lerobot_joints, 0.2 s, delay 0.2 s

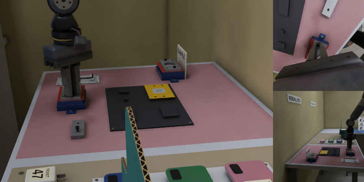R joints 12 33 113 0 34 -125, 390 -69 51, 0 0 -100, -92 -39 0, 13. Torso joints 495. Camera 204 -869 368, 38 85 -37, 91 -42 -2
{"j1.pos": 12.0, "j2.pos": 33.3, "j3.pos": 113.0, "j4.pos": 0.2, "j5.pos": 33.5, "j6.pos": -125.0, "grip.pos": 12, "t1.pos": 495.0}

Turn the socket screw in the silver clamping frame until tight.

{"j1.pos": 12.0, "j2.pos": 33.3, "j3.pos": 113.1, "j4.pos": 0.1, "j5.pos": 33.5, "j6.pos": -104.6, "grip.pos": 0, "t1.pos": 495.0}
